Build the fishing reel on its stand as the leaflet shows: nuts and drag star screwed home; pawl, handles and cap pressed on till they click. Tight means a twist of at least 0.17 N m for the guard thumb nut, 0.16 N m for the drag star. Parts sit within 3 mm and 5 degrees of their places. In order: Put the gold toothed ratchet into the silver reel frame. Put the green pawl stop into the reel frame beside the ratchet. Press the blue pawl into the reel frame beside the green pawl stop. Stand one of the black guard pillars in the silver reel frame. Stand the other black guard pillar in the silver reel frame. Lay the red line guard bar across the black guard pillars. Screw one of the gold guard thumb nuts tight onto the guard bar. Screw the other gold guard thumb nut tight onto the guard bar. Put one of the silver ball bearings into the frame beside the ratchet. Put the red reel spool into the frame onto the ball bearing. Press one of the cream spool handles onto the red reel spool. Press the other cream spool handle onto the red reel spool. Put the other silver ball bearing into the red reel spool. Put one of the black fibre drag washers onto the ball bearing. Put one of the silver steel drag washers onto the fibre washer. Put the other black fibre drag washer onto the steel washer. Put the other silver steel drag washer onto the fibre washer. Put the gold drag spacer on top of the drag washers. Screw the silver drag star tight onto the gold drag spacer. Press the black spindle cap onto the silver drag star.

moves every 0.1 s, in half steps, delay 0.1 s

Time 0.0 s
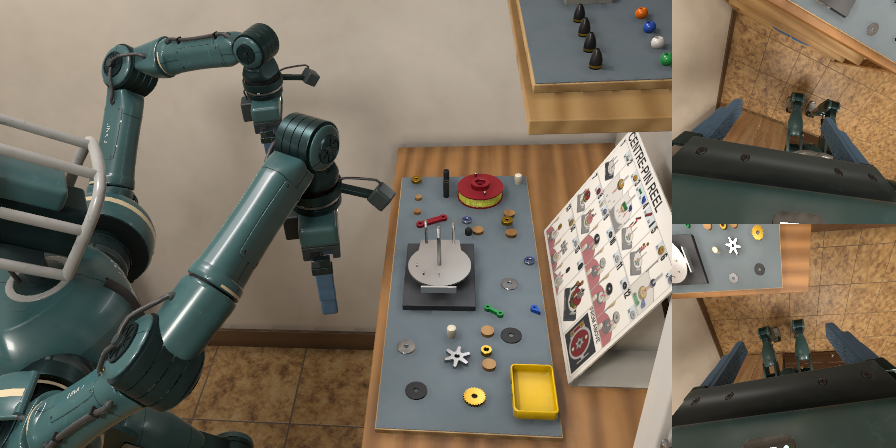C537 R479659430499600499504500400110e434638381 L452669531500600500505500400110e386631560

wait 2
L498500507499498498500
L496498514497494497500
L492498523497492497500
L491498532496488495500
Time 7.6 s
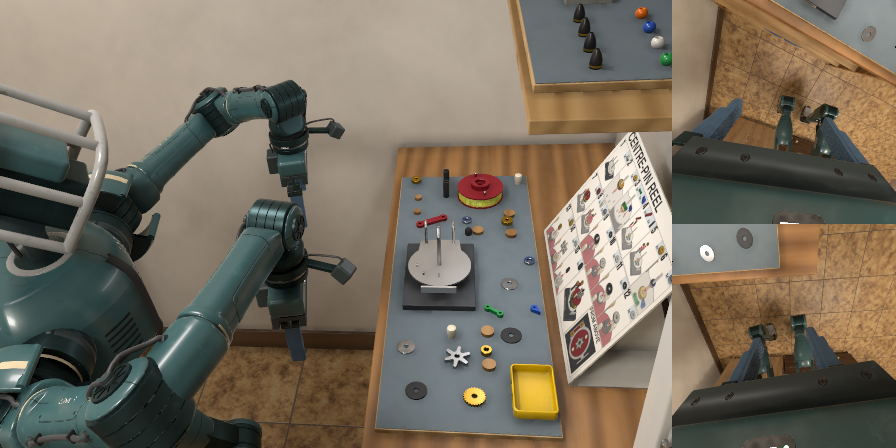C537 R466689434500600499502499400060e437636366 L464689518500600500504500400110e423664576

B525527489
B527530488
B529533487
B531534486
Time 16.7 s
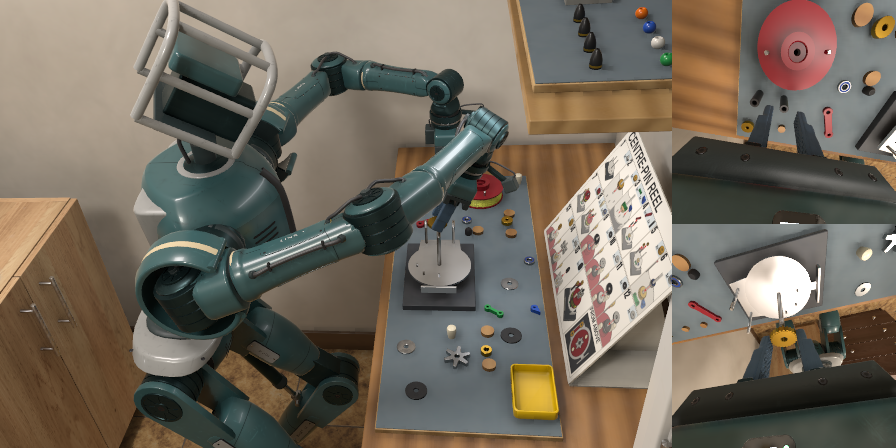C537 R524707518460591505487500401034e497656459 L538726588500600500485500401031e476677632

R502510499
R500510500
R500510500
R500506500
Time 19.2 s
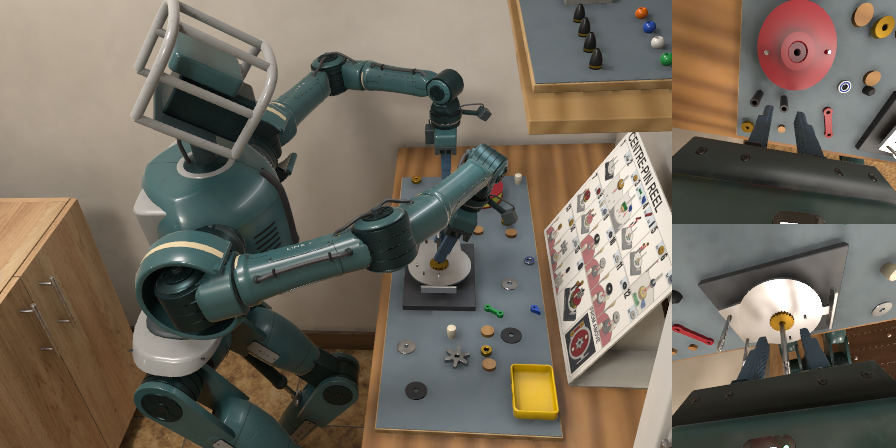C537 R525721518460591505487500401044e498662458 L538726588500600500485500401031e476677632

R521442473497518497500
R540480451496534493483e496476459
R551518439495542491500
R552544437495542491500
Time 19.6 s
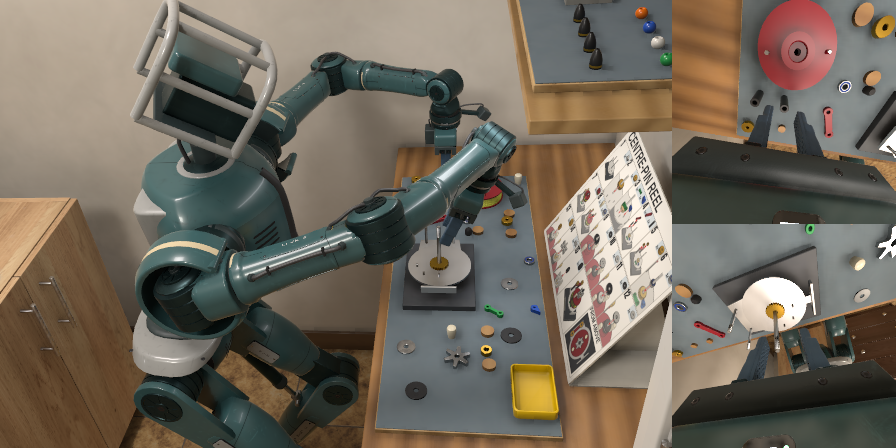C537 R531711510465593510470499405035e498657450 L538726588500600500485500401031e476677632

R554556436495542491500
R554556436495542491500
R552554437495542491500
R550552442495538491500
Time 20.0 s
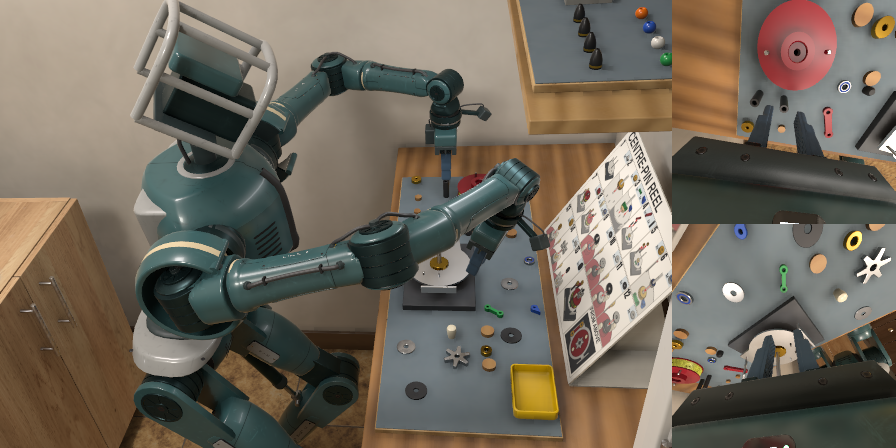C537 R543723496476596516441498419027e498661440 L538726588500600500485500401031e476677632

R539544455496528493500
R523534472498518494500
R511518486499510496500
hold
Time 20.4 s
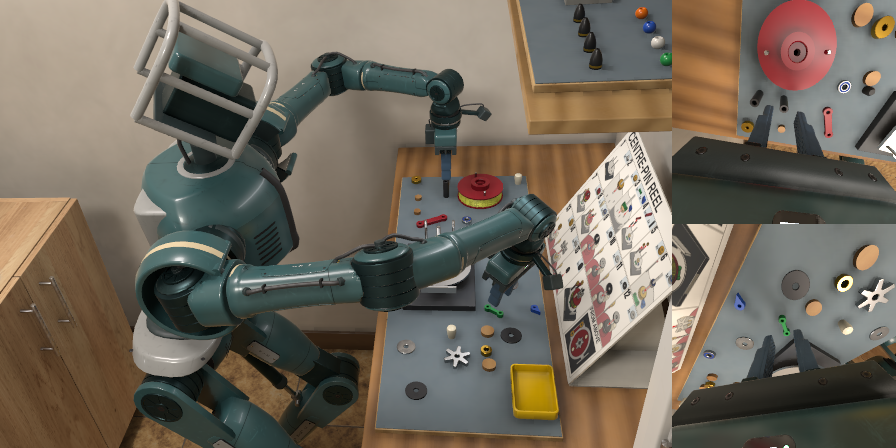C537 R550732488483597518426500432027e498665436 L538726588500600500485500401031e476677632

R500500500
hold
hold
R500518500500492500500
R500534500500488500500
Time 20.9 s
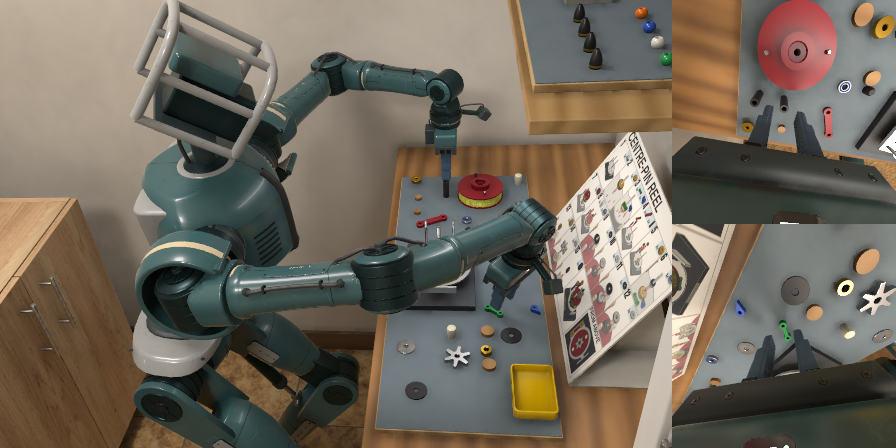C537 R550733488484597518426500432027e498665436 L538726588500600500485500401031e476677632

R500540500500490500500
R502534499
R500522500500498500500
R501508502500498500479
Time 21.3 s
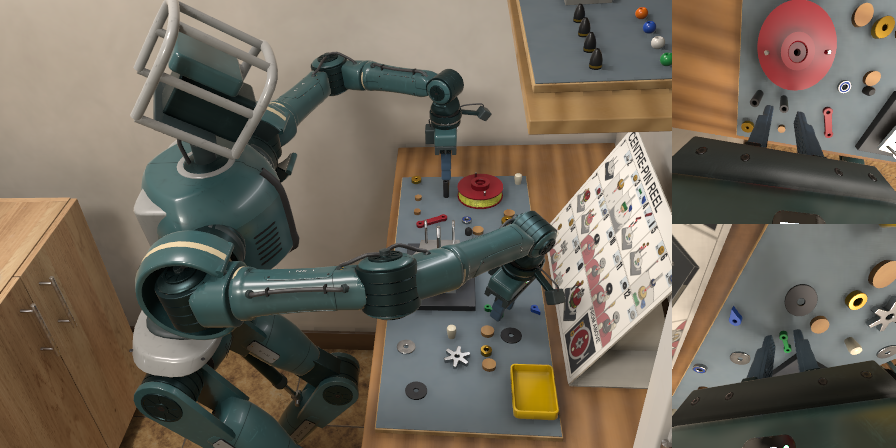C537 R550741487482597517431500428027e499670438 L538726588500600500485500401031e476677632

R501502502500500500500
R500502500
hold
hold
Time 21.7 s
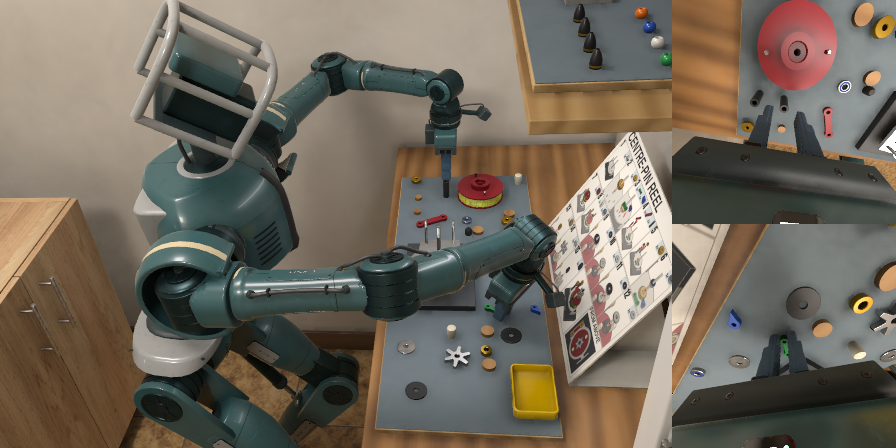C537 R550741488482597517431500428012e499670438 L538726588500600500485500401031e476677632

hold
hold
R500476500e496478501
R498448501
R488424510500502500500
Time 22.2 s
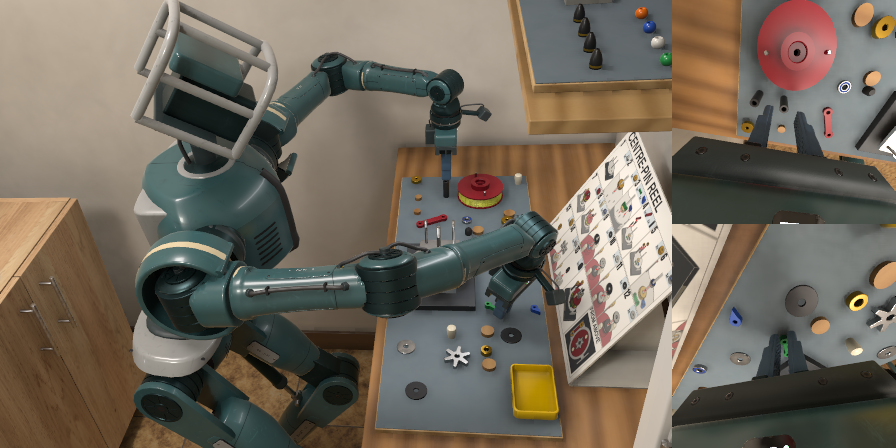C537 R550736488482597517431500428011e498666438 L538726588500600500485500401031e476677632

R472418519500508500500
R448440536500518500500
R426470553500528500500
R417492560501532502500
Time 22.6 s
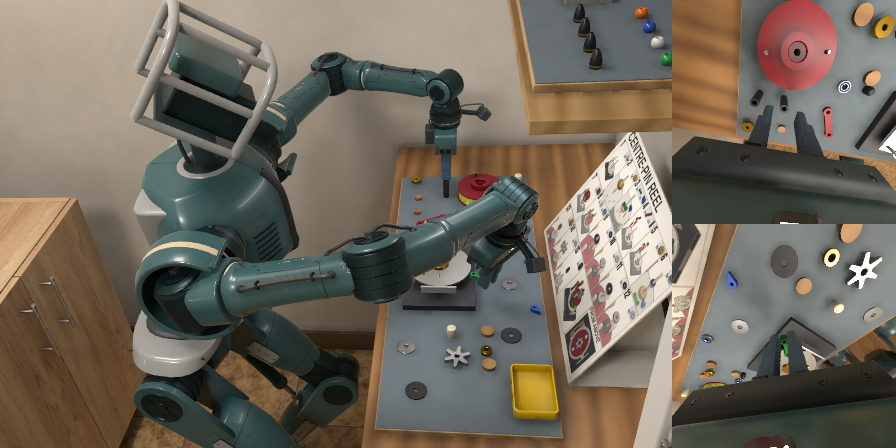C537 R539723495486597518422500437011e495655433 L538726588500600500485500401031e476677632

R416500560501532502500e484458496
R416502560501532502500e485456506
R419506557501530502500e487462514
R445520539502520499500
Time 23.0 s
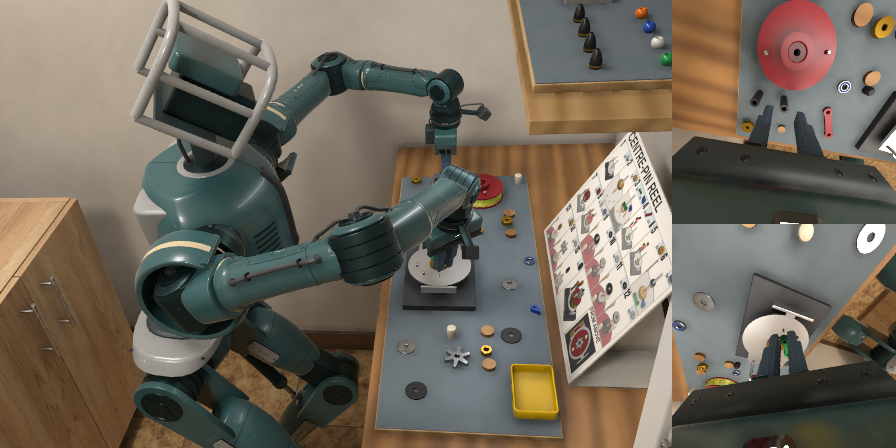C537 R523723507489597521411500455011e492648433 L538726588500600500485500401031e476677632

R471530521502510499500
R488522508
hold
hold
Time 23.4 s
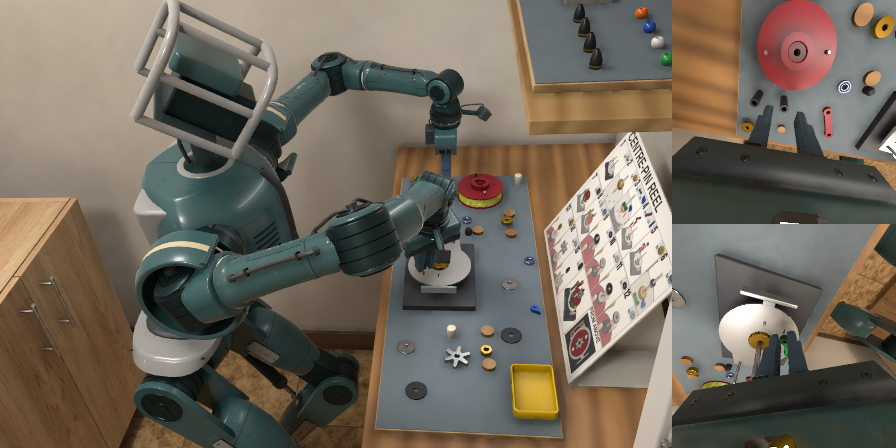C537 R516728511491597523408500462011e492646436 L538726588500600500485500401031e476677632

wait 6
R500502500
R500508500500498500500
R500512500500496500500
R501512502
